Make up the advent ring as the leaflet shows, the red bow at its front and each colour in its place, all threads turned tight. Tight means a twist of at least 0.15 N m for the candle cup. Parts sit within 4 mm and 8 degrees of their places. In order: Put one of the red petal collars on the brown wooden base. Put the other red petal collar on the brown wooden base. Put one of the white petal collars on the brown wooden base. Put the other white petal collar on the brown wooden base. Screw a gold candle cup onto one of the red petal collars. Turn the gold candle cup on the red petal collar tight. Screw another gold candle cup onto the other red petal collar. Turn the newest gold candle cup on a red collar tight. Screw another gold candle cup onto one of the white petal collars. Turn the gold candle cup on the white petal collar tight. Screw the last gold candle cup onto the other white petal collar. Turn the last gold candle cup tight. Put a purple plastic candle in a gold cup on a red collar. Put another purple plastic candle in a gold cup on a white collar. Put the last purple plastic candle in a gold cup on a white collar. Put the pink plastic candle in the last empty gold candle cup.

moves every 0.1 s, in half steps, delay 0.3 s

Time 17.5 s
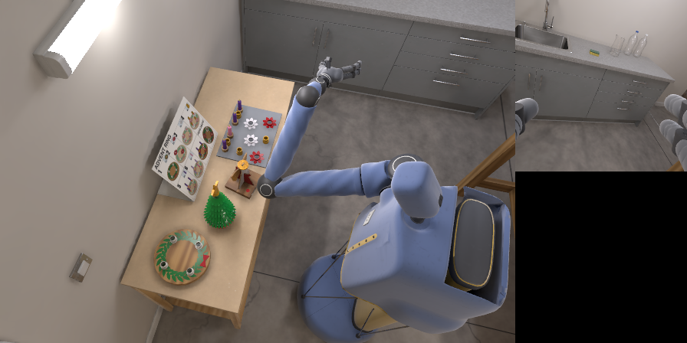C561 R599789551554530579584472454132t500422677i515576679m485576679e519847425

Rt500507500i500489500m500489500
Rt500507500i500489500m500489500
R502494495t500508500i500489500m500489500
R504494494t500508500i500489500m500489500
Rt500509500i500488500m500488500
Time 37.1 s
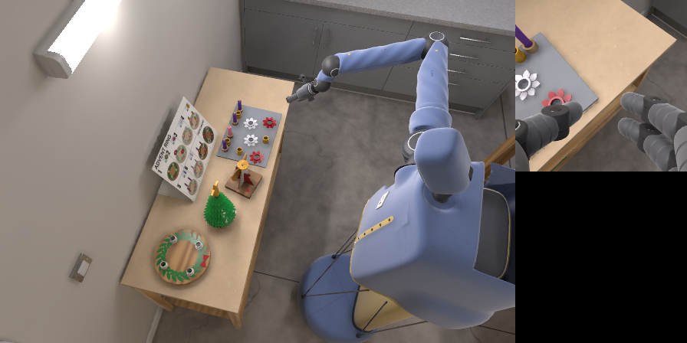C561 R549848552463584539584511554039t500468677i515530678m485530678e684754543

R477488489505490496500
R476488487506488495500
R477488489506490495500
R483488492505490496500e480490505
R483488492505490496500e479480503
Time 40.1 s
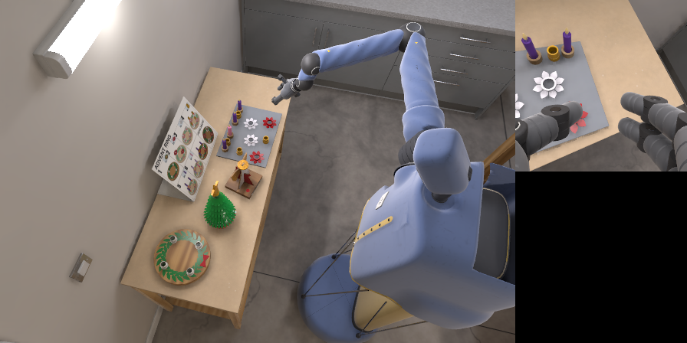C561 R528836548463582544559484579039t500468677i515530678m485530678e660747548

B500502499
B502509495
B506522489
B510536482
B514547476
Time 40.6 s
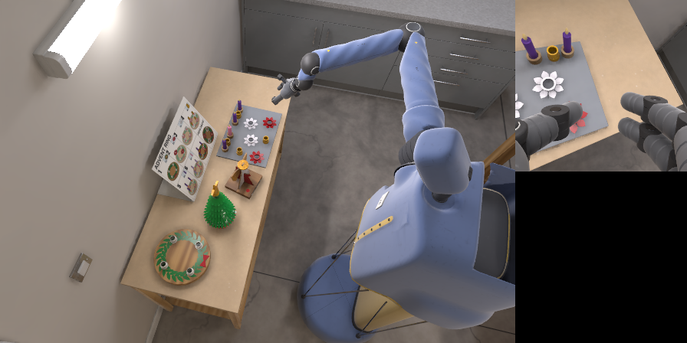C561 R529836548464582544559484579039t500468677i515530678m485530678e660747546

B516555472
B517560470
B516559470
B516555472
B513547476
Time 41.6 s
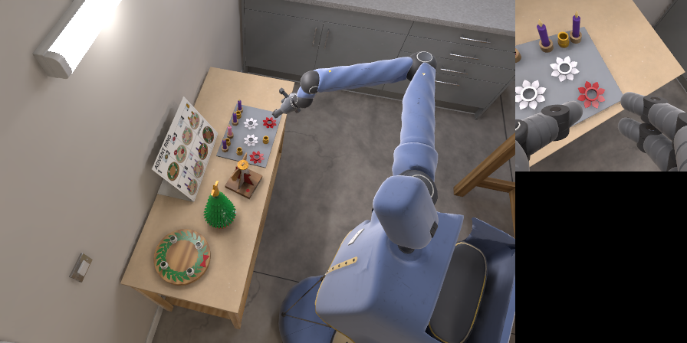C561 R532836526472582550572483568039t500468677i515530678m485530678e662747503

hold
hold
hold
hold
hold
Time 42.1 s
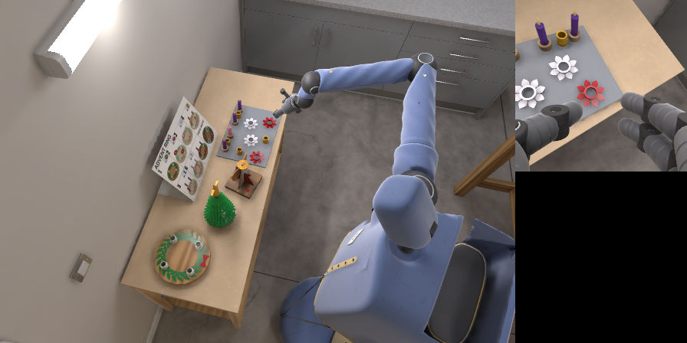C561 R532836526472582550572484568039t500468677i515530678m485530678e661747503

R497514509
R489532520
R479562534
R472586544
R475600544
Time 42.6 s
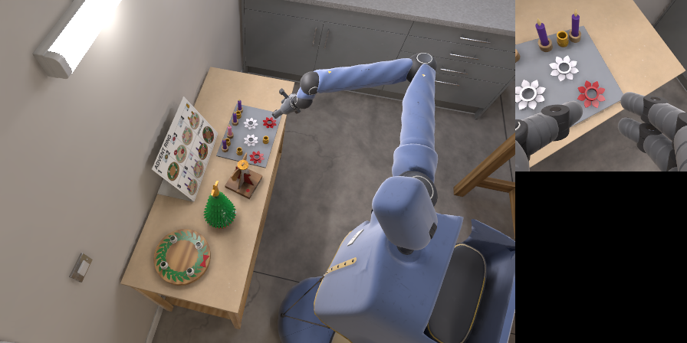C561 R531839529472582550572483568039t500468677i515530678m485530678e660747504

R480598538e476526507
R490580521e481516504
R497552507e490512500
R502522499
hold
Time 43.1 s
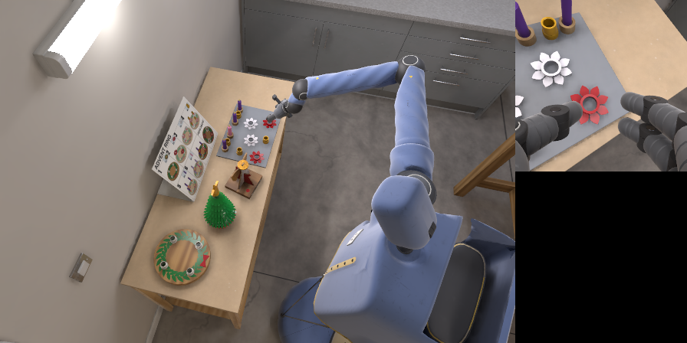C561 R525864539473582550572483568039t500468677i515530678m485530678e651753506

R499498496
hold
hold
hold
hold
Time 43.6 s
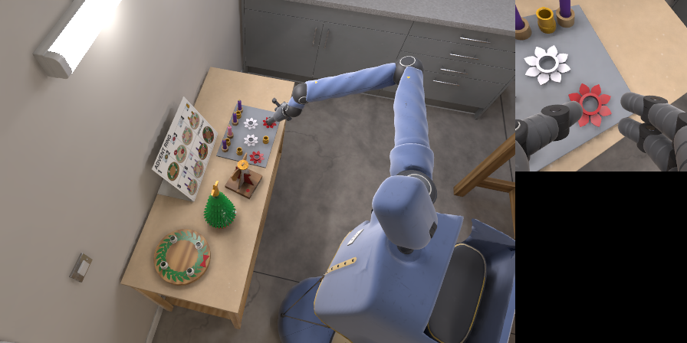C561 R525867539472582550572484568039t500468677i515530678m485530678e651753506

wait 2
R488510504490500490500
R476526511477502477500
R467536515465502466500
R470540516460504460500
R475542513459504458500
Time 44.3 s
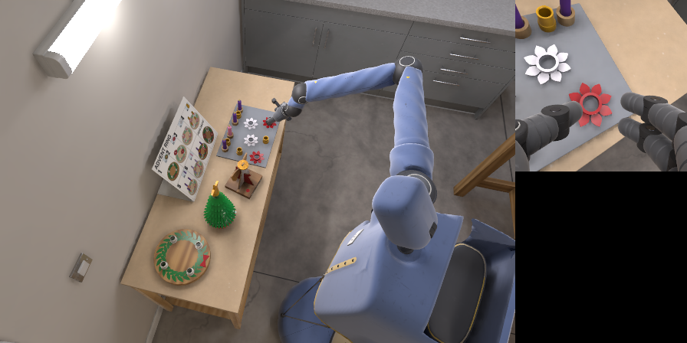C561 R524868539473584548571484568039t500468677i515530678m485530678e649753506

R481544508461504461500
R489538502475502474500
R496530498488502486500t500503500i500497500m500497500
R503516498t500512500i500488500m500488500
hold
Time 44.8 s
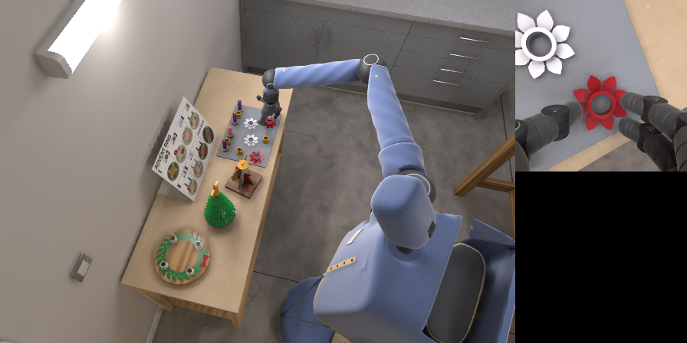C561 R518882543506599514567486572039t500468677i515530678m485530678e609755508

Rt500512500i500492500m500488500
Rt500500499i500498498m500501499
Rt500503497i500495497m500498497
Rt500506496i500493496m500495496
Rm500495498
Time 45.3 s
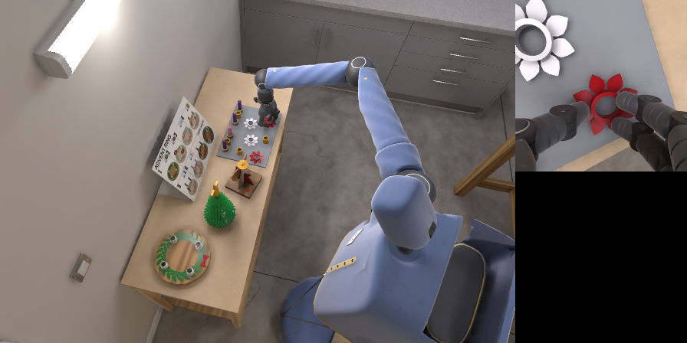C561 R518885543510599511567485573025t500477678i515526680m485523679e605756507

Ri500492498
hold
hold
R501478497e497492499
R498454497502500503500e508476502
R488424496512496514500e543468507
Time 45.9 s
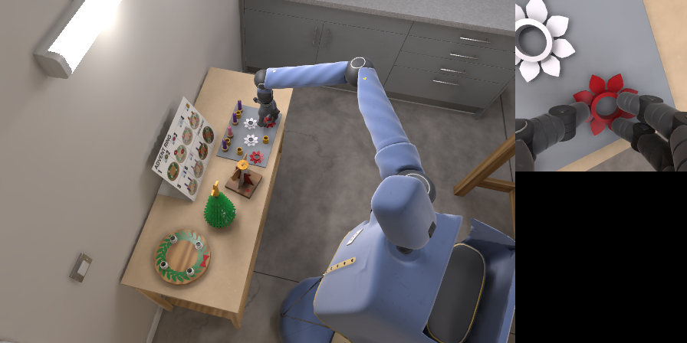C561 R518885543510599511567485573026t500476676i515526678m485523678e605757507

R479408495524492525500t500504499i500495499m500498499
R472404491533490533500m500497499
R466408482539488539500t500505498i500494498
R459412472538488542500t500506498i500493498m500496499
R453412464534488539500
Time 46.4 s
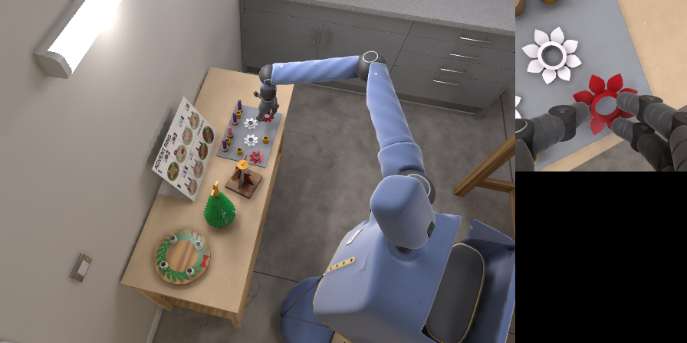C561 R513867543494596526566484573025t500476676i515525678m485523677e620749509

R443410452524488527500
R431406438511488516500e488476501
R423408427503488508500
R423416420501488504500
R424424411499488503500i500494498
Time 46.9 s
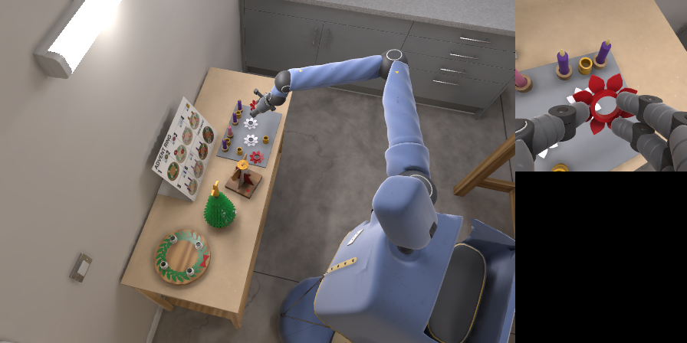C561 R499844533465582546563483576025t500476676i515525678m485522677e633745508

R425432406498486501500i500493498
R422438401496486501500t500504499i500495499m500498499e426470495
R421444396496486501500i500494498m500497499e421464491
R423450393498486501500i500495499m500498500
R427460390498486501500
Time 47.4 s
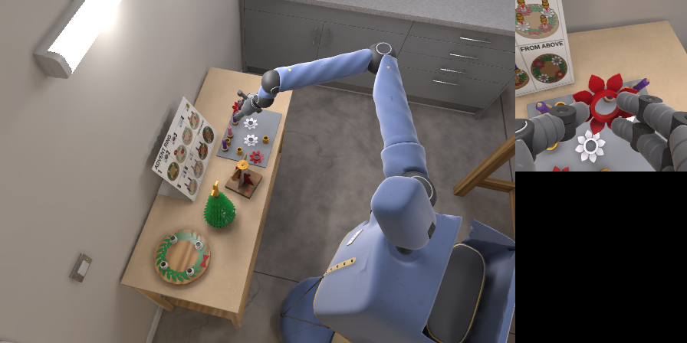C561 R479825511458581541554486583025t500476676i515525678m485522677e616737508

R425462391497486502500
R425468389497484502500m500498499e416480480
R428474385497484502500e416480478
R428476382497484502500e414484474
R431482382497486502500
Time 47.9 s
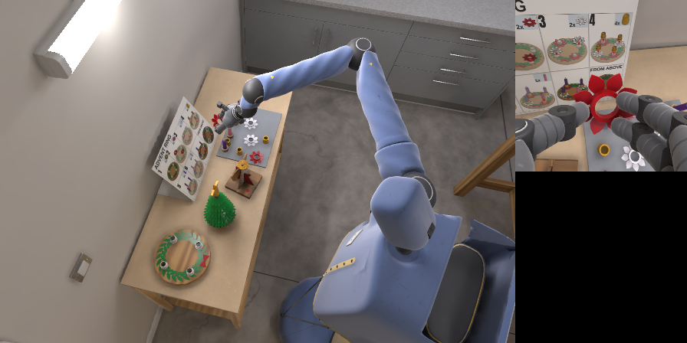C561 R458815483452581533543488590025t500476676i515525678m485522678e593730504

R431486382497486502500
R431492380497484502500
R434496380497484502500e416498463
R436500379497484502500
R436502376497484502500
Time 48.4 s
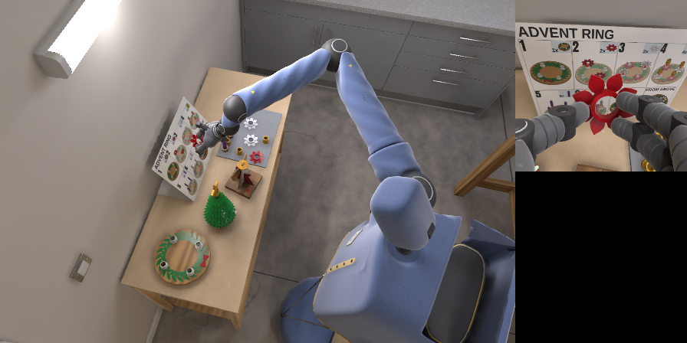C561 R439811452447581525530491595025t500476676i515525678m485522678e569726495

R438508378497486502500
R438512378497486502500
R440518378497486502500i500495498e420516448
R443522379498486504500e425518447
R446528377498486504500t500505498i500494498m500497499e425526445
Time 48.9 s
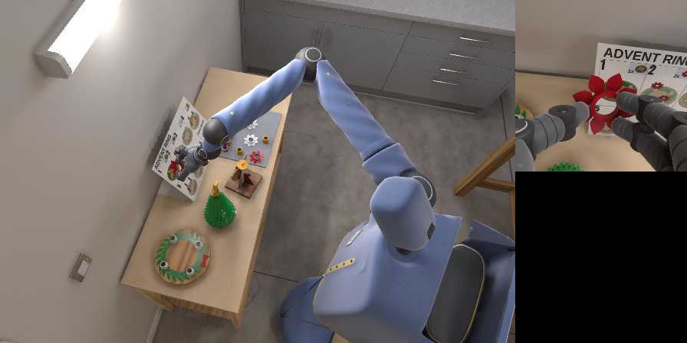C561 R422814421444581515518494598025t500476676i515525678m485522678e545727483

R449534377497486502500t500506498m500496499
R453540379497486502500t500507498i500493498
R454546381498486504500
R460558382498488504500
R465564386497488502500
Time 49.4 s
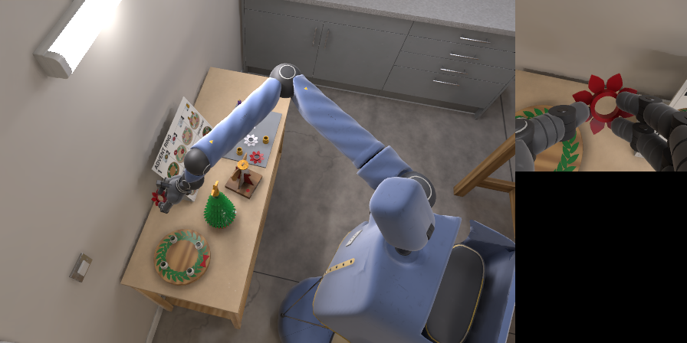C561 R407822389441581506506496600025t500476676i515525678m485522678e524732466

R472574388497490499500
R477580399500490493500
R484580414504492478500
R492572432510496462500e430532385
R499564445514500454500
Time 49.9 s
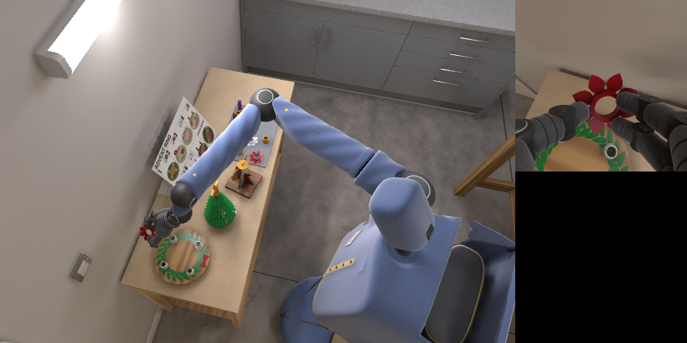C561 R398840360443582499496498600025t500476676i515525678m485522678e507745448

R502562457516502453500
R507560464514504454500
R513568469515504455500
R515568475514504461500
R513560484512504475500e476530388
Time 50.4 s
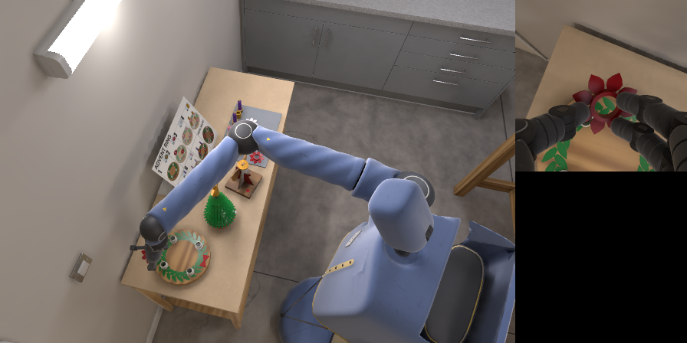C561 R397859346478597508492490599025t500476676i515525678m485522678e490751415

R510542493506502488500e486514434
R507520500e493500469
Rt500506498m500497499e498502490
Rt500504498i500495498m500499499
hold
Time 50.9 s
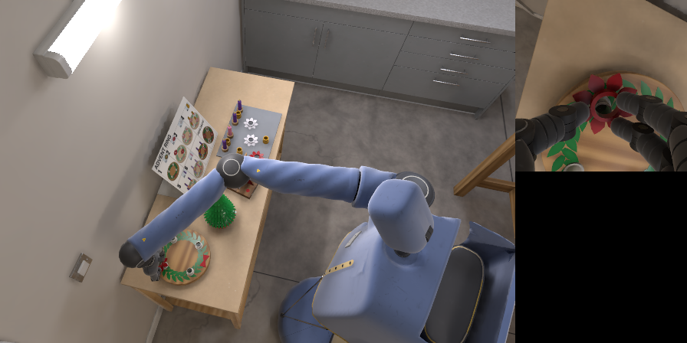C561 R400873343498599515492485598025t500476676i515525678m485522678e485756392

hold
Rt500504499
R503498501
R504498502
hold
hold
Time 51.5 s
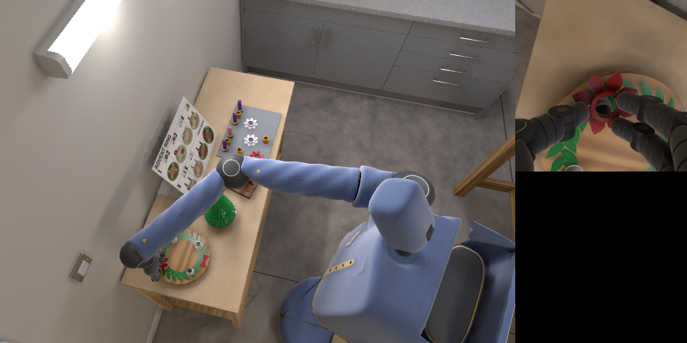C561 R400873343498599515492485598025t500476676i515526678m485522677e485755392

hold
R506496498
R512496496e499490498
R515498497e499484498
R515498497e498482497
Re498494497
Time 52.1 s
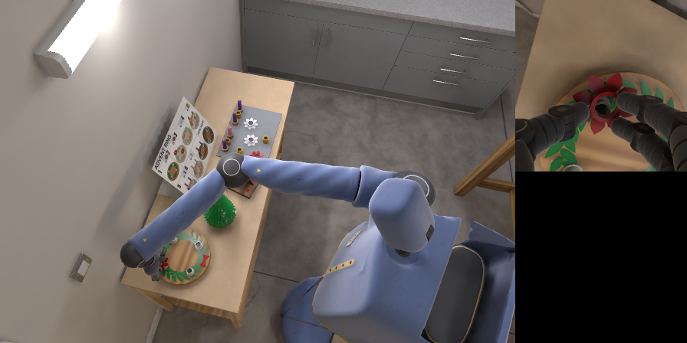C561 R401873343498599515492485598025t500476676i515526678m485522677e485754393

hold
hold
R503496501
hold
R504498499502500496500
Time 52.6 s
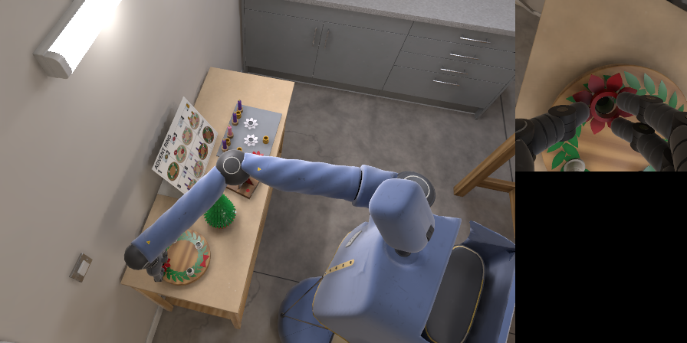C561 R403873343498599515492485598025t500476676i515526678m485522677e485751393

R504500499504500495500
R505502497504500495500e495492465
R502504496502500496500e493486466
R503506498
R503510501502502499500
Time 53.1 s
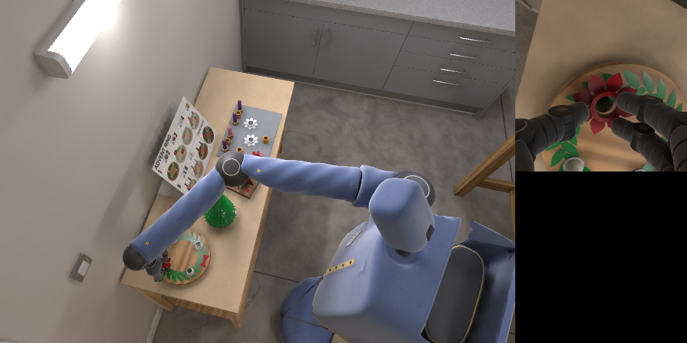C561 R404874343500599517491483598025t500476676i515526678m485522677e484751390

R503518501
R502518499
R503518501
R503518501
R503510501
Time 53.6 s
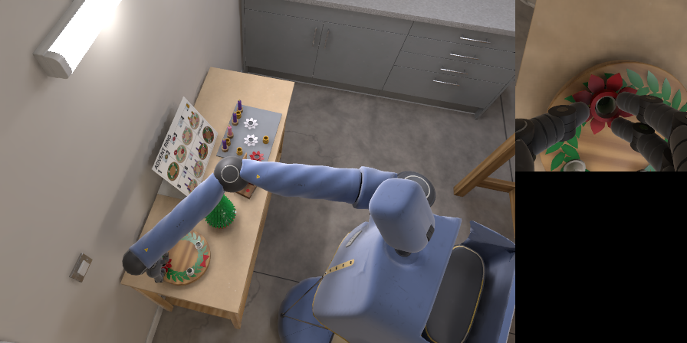C561 R404877343503598518492482598025t500476676i515525678m485522677e484752386

hold
Rt500505499i500494499m500498500
Rt500506498m500497499
Ri500493498
Rt500503499i500496499m500499500
Rt500497500i500501499m500504500
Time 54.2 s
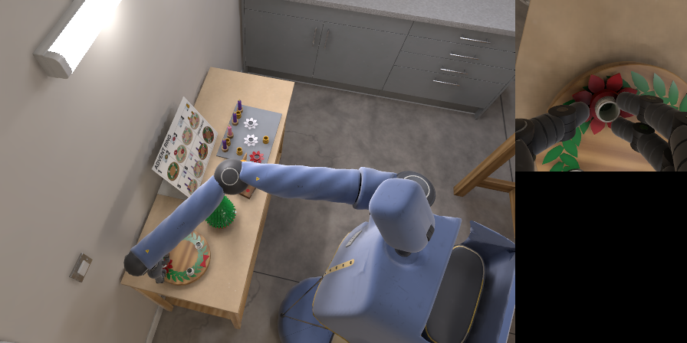C561 R404880343502598518492482598025t500476676i515526678m485522677e483753386

Rt500492501i500504500m500508501
Rt500491501i500505500m500509501
Rt500492501i500505501m500506501
Rt500494500
Rt500498500i500501500
R503494501t500501500
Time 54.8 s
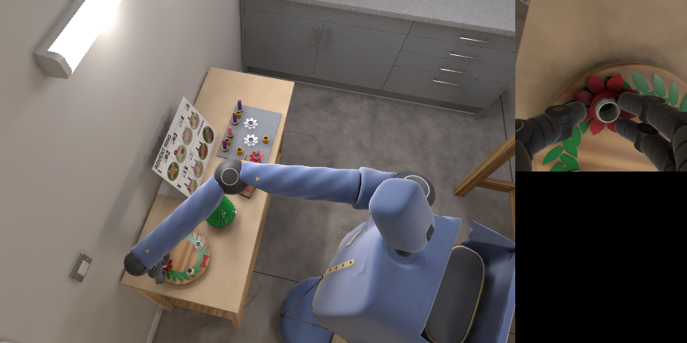C561 R404881343502598518492482598037t500469676i515529678m485529678e483754386

R503478501i500499500
R503456501499500503500
R501434502495502513500
R501418504489504527500
R502414513486506539500e533420625
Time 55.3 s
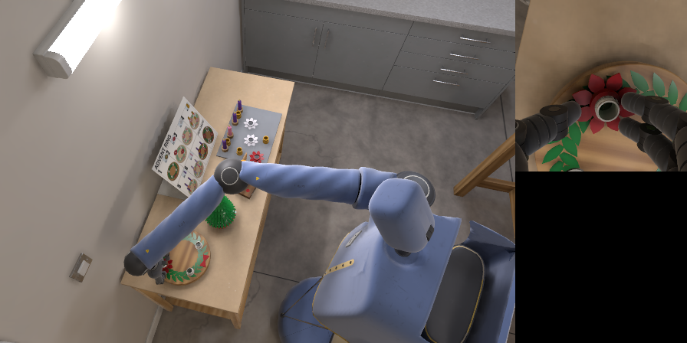C561 R404878343502598518492482598041t500468676i515531678m485531678e484751387

R505420514480506545500e543424633
R507422514478506549500e555444642
R510420518476506553500
R514412524474508550500
R517404532476510543500
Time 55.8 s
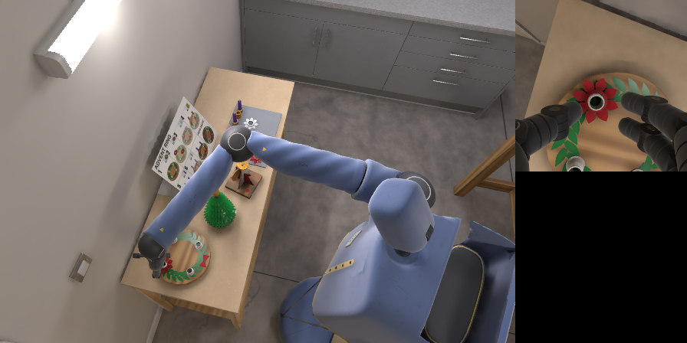C561 R403859345473596508500492600040t500468676i515530678m485531678e493732417

R521392541482514530500
R526386552486518512500
R533386562489520502500
R539392570492522498500e563436559
R547402582492522498500e568440560
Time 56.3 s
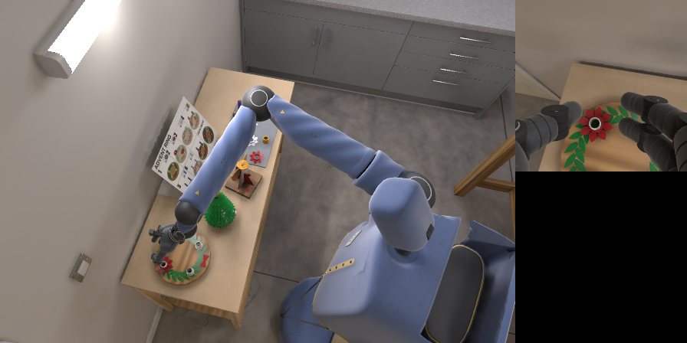C561 R407833353441580497510511599040t500468676i515530678m485531678e510722446

R553412587492522496500
R558422594492524496500
R561430599493526497500
R565442601495526496500e583466560
R570452602495526496500e587468559
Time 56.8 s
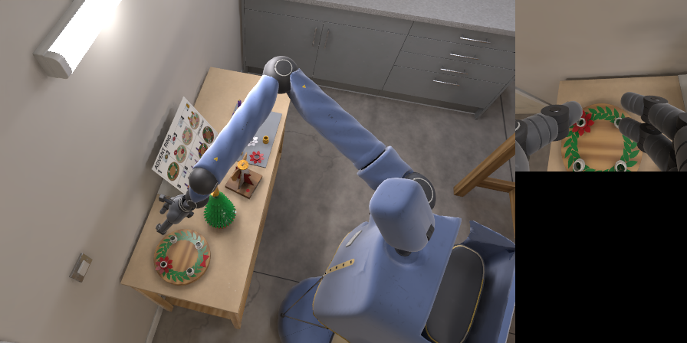C561 R419807374441581501529519594040t500468676i515530678m485531678e529707462

R573462603495526496500
R574470607495526496500
R576482610497528495500
R579488611496528498500e594502554
R579498608496528498500e594508552
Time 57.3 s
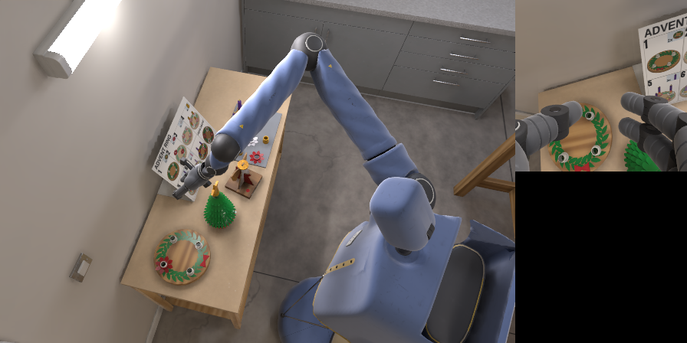C561 R437794402443582509549524584040t500468676i515530678m485531678e552701478

R581506607498528497500e594516552
R580516605498526497500e591526547
R578524602499526498500e592538548
R579534601499526498500e590556550
R579542596497526499500e588556543
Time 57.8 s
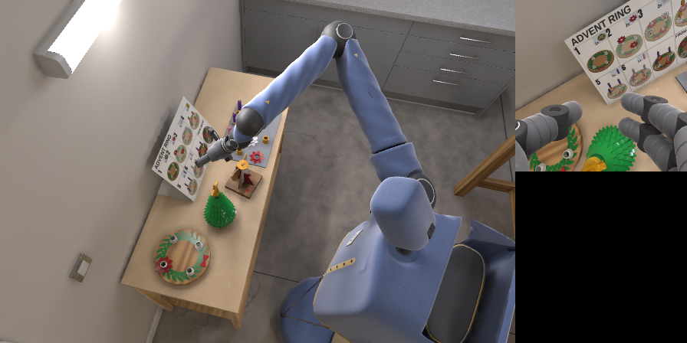C561 R457793431448583519568527568040t500468676i515530678m485531678e577703492

R579552596497526499500e588552536
R577560590500526500500e586552533
R572568584500524500500e580558528
R570578580498524501500e580562525
R567588573498524501500
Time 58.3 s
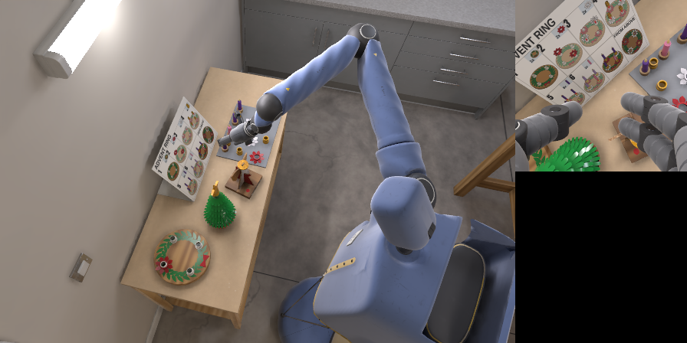C561 R478805458453584528581529550040t500468676i515530678m485531678e601716502

R563592563498522501500
R557604555498520501500
R553612549497520502500e554568511
R548618538498518504500e545564508
R541618528498514504500e541564506
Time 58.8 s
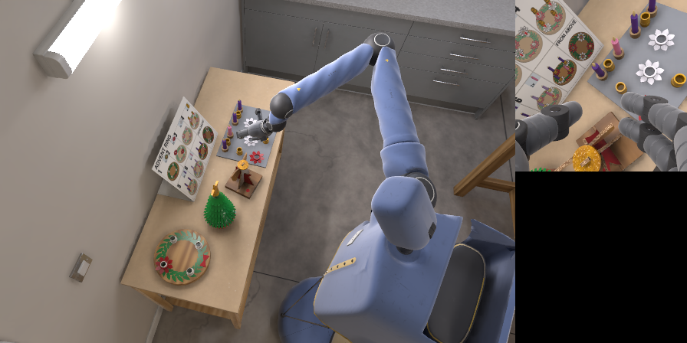C561 R496828478459584535590531532040t500468676i515530678m485531678e618732507

R534618518499508503500e532562504
R528614510
R518592502
R511566498
R505534497
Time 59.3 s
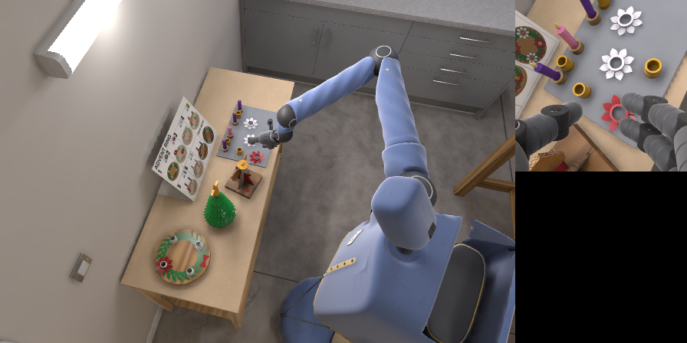C561 R506859487462584539592533519040t500468676i515530678m485531678e625747509

R501510494
hold
hold
hold
hold
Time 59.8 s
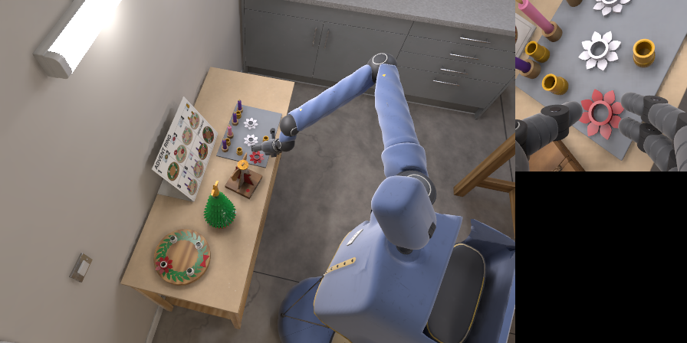C561 R508872488462584539592533520040t500468676i515530678m485531678e626752509

hold
R498496494
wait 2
R501496497
hold
R496498498497500495500
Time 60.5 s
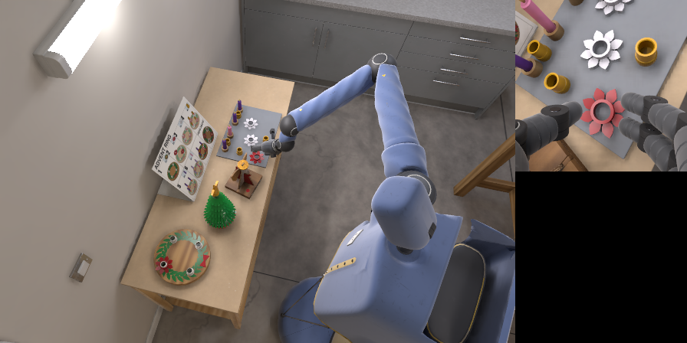C561 R508872487461584539592533520040t500468676i515530678m485531678e626752509

R487504499490500485500
R477510501482502474500e428480498
R474516501475502464500e409478495
R474518501472502459500e397482491
R477518501470502457500
R480522502472502456500
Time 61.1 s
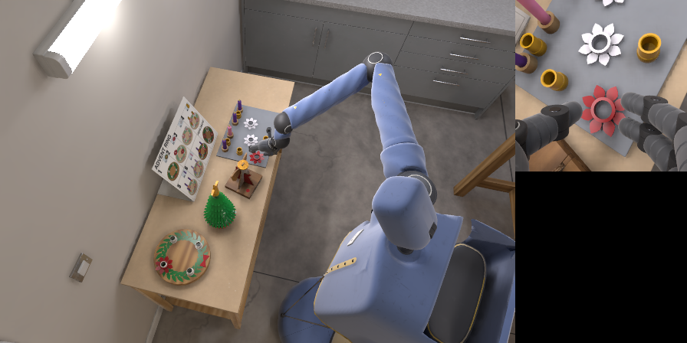C561 R505874487472591531596523517040t500468676i515530678m485531678e613749508

R482524503473502458500
R486528500476502465500
R494526499486502480500
R501522497t500506500i500494500m500493500
Rt500512500i500488500m500487500
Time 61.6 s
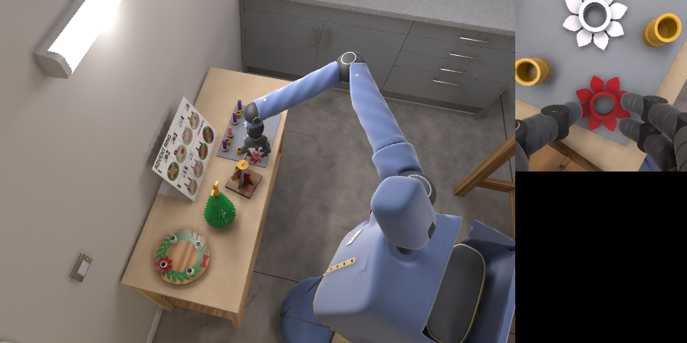C561 R501880488505600508599494514040t500468676i515530678m485531678e591748505

Rt500512500i500488500m500487500
Rt500511500i500488500m500489500
Rt500502498i500498498m500497498
Rt500505497i500496497m500495497
Rt500508496i500493496m500493496
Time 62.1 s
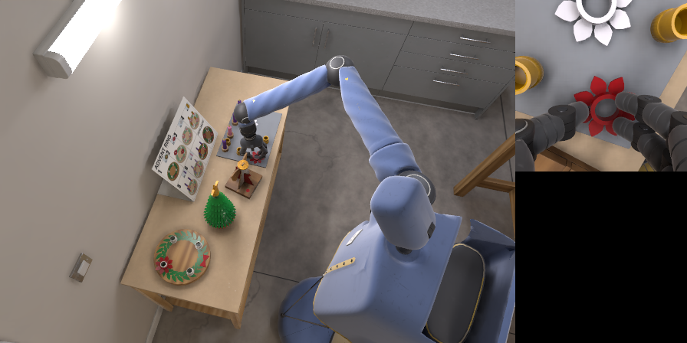C561 R500885488514599502598486514025t500476677i515524679m485523680e583751503

R501500497500500500500
Ri500493498
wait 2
R501478497e500486500
R501456497e496458498
R501430497e498440497
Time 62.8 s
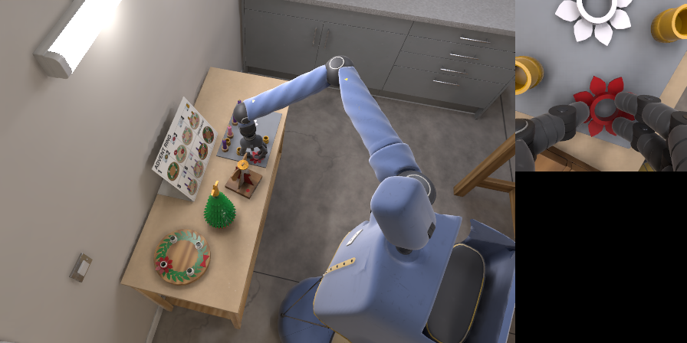C561 R500885488514599502598486514025t500476676i515524678m485524678e583751503

R501414497e506444498
R502408496e514456500
R497400499e517454500
R487394499503496505500e516452499
R473384499508492512500e523446499
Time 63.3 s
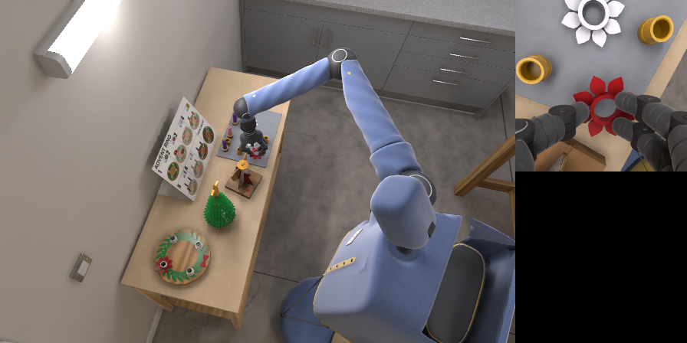C561 R500871488514599502598486514025t500476676i515524678m485523678e586738503

R465374495511488516500e524442496
R460370488514486520500
R455370480511486516500
R451374471507488510500
R444380461503488505500e466440475
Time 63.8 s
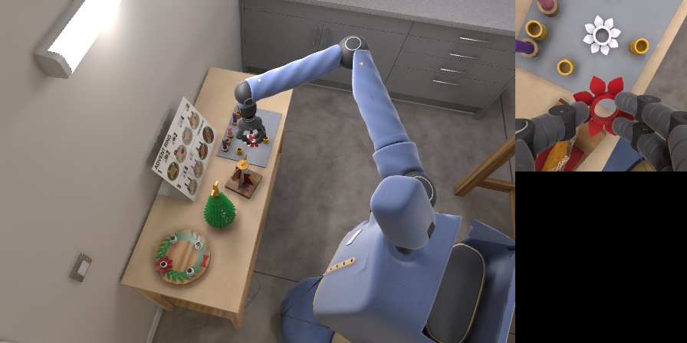C561 R494841488503600509598495519025t500476676i515524678m485523678e593722502

R438384453503486501500
R437390441502484499500
R435396431500484500500e441442460
R435406423498486501500e443414445
R434416415500486500500e439382423
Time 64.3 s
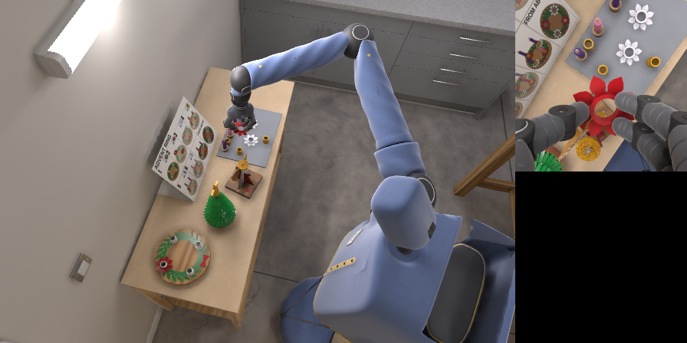C561 R479810479495599514595501531025t500476676i515524678m485523678e585706496

R432430406500484500500e438370404
R430438395500484500500e438392404
R434454390498484501500e436440425
R433468386498484501500e432474440
R435484385498484501500e428492448
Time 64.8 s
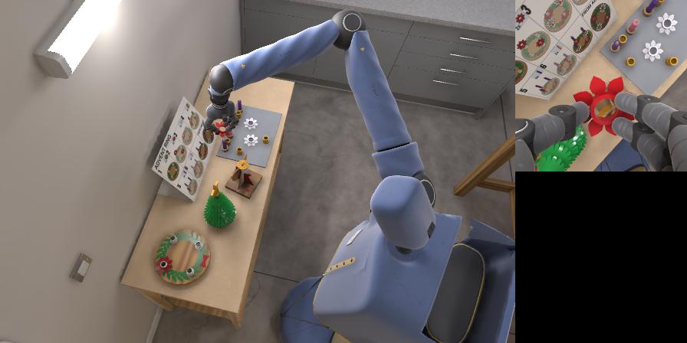C561 R463790461493599513590501543025t500476676i515524678m485523678e571683480

R439498380498484501500e425500447
R442514374499484503500e423508449
R447530371499484503500e423518449
R454544377498484501500e423526451
R461556384498484501500e425534455
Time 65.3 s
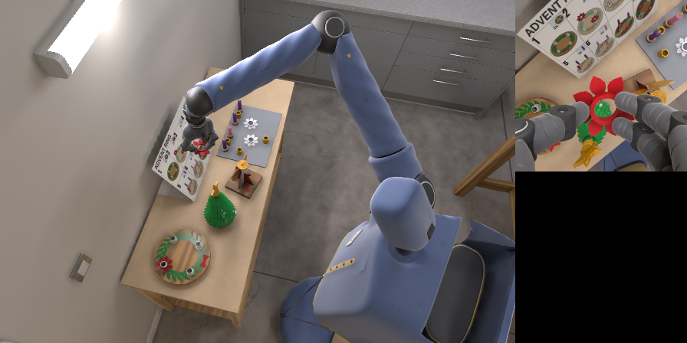C561 R444784428491599511582501557025t500476676i515524678m485523678e549673458

R468568393498484501500e429540461
R476578402499484503500e432554469
R482586408499486503500e432568476
R489598413500486500500
R493608420500486500500
